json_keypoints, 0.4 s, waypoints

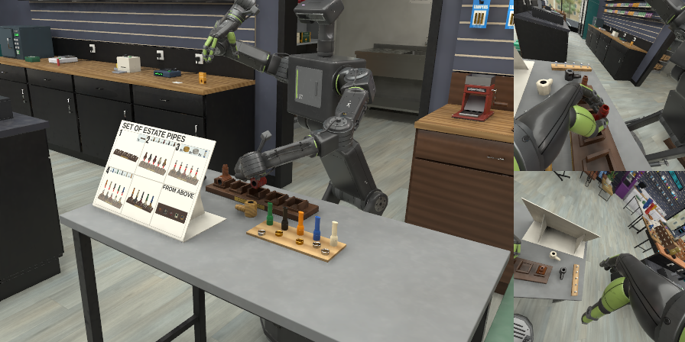R 408 -123 448, 0 0 -100, 100 0 0, 96, tips 15 -12 123, 21 106 124, 4 106 125, -13 107 122, -28 104 102. L 450 191 106, -76 -29 -58, -31 95 -6, 15, tips 16 -33 124, 24 -62 125, 6 -63 125, -10 -43 56, -22 -42 51. Base. Camera 1267 1443 642, -51 -79 -34, -84 54 1
{"right": {"points": [408.4, -123.1, 568.0, 350.2, -123.2, 448.2, 466.2, -123.2, 447.9], "thumb": [14.9, -11.9, 123.1], "index": [21.1, 105.6, 124.2], "middle": [3.9, 106.2, 125.3], "ring": [-12.6, 106.7, 121.6], "little": [-28.2, 104.3, 102.2]}, "left": {"points": [541.5, 226.0, 174.9, 444.5, 207.6, 104.6, 455.3, 174.7, 106.7], "thumb": [15.9, -32.8, 123.6], "index": [24.3, -62.0, 124.9], "middle": [6.3, -63.1, 124.9], "ring": [-10.1, -42.6, 56.0], "little": [-22.1, -41.5, 50.8]}, "base": [0.0, 0.0, 0.000]}

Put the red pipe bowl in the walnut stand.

{"right": {"points": [408.7, -123.3, 567.9, 350.4, -123.4, 448.1, 466.4, -123.4, 447.8]}, "left": {"points": [545.4, 224.6, 167.3, 449.9, 201.4, 97.6, 456.1, 182.0, 98.6], "thumb": [18.7, -57.8, 113.6], "index": [22.0, -49.6, 120.7], "middle": [5.8, -50.3, 119.7], "ring": [-10.6, -42.1, 56.6], "little": [-21.8, -41.5, 50.7]}, "base": [0.0, -0.1, 0.000]}
